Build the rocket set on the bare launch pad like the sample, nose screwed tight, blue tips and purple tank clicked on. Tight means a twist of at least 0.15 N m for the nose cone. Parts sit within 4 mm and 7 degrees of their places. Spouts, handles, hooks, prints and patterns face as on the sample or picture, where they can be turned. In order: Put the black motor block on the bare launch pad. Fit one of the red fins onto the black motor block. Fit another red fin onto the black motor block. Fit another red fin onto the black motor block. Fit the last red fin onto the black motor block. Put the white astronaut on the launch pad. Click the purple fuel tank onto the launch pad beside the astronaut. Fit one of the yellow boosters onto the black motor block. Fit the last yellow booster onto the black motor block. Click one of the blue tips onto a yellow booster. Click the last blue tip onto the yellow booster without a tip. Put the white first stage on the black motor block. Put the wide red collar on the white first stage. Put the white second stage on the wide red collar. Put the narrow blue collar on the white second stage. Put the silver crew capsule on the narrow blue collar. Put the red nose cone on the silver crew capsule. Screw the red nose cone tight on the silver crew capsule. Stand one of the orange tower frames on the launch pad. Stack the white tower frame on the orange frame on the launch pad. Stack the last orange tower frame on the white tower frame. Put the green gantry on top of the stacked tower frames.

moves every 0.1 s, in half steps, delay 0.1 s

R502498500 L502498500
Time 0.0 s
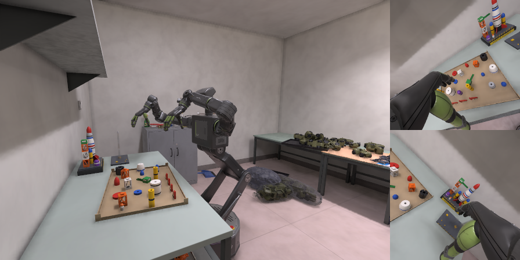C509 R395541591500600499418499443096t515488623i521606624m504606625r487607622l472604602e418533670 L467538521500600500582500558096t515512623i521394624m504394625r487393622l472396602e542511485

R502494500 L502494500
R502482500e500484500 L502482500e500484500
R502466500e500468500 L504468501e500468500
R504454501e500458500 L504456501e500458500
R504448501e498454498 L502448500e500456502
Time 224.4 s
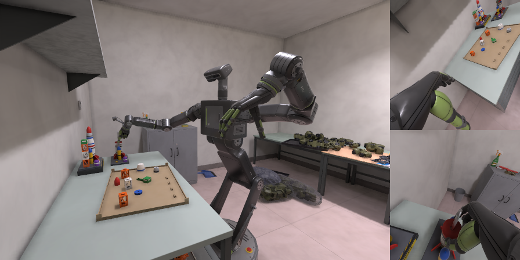C509 R344576601462592487466500594031t516515624i515578625m506545563r490543556l478541551e441545614 L538525382500600501600500496096t515512623i521394624m504394625r487393622l472396602e607509427

R502512500
R502502500
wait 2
Rt501509499i501491499
Rt499500500i500499500
Rt500498500i500502500
Rt500496500i500504500
Rt500493500i500507500m500499503r500499502l500499502
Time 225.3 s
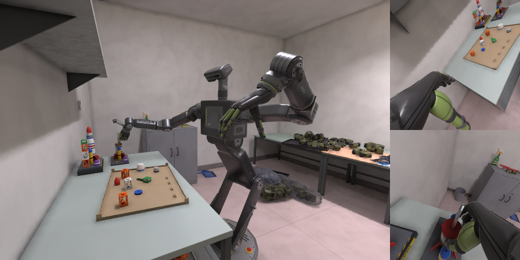C509 R344579601462592487466500594034t516513624i515579625m506545563r490543556l478541551e441546614 L538525382500600501600500496096t515512623i521394624m504394625r487393622l472396602e607509427

Ri500507500m500499506r500496504l500499504
Rt499497500i500504500m500500507r500499505l500499503
Ri500501500m500500506r500499503l501499505
R502496502m500500505r500500502
R502484502m500500504r500500502l501499504
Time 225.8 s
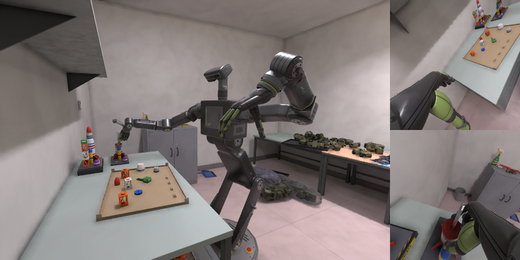C509 R344579601462592487466500594043t515507624i515587625m506544571r490541561l478540557e441546614 L538525382500600501600500496096t515512623i521394624m504394625r487393622l472396602e607509427

R502466502r500500502l500500502
R504440499r500500502
R507420495500498500500r500500502
R512404492500494498500r500500502
R517398487500492498500r500500502
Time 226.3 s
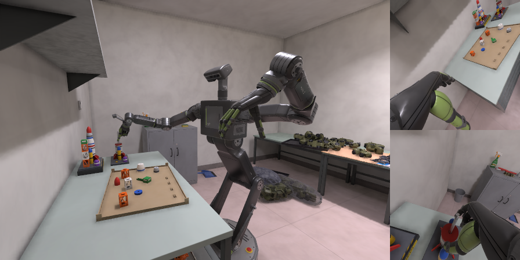C509 R345564600463592486465500594043t515507624i515587625m506544574r490541564l478539559e439541615 L538525382500600501600500496096t515512623i521394624m504394625r487393622l472396602e607509427

R525402479500490498500
R533420470500486498500e494472507
R543456462501480496500
R552494454503474495500
R556532448503472495500
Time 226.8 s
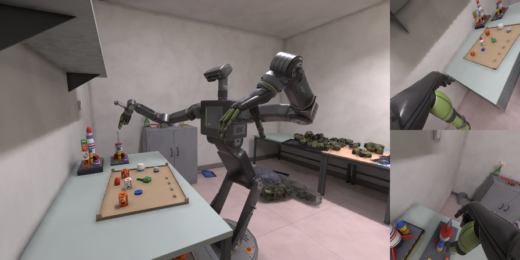C509 R355545592467593482452500588043t515507624i515587625m506544574r490541566l478539559e439536618 L538525381500600501600500496096t515512623i521394624m504394625r487393622l472396602e607509427

R556558446501472496500
R556572448501474496500
R553574450503474496500
R551568451503476496500
R545560458501478496500
